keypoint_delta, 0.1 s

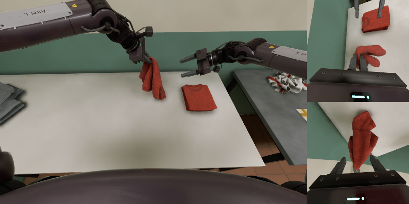R 150 382 482, -85 51 16, -1 28 -96, 75. L -22 344 498, 47 81 35, -2 41 -91, 8. Base. Head 0 54. Camera 637, 0 82 58, 100 0 0

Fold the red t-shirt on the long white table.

L495504498501501500501501500 E500499
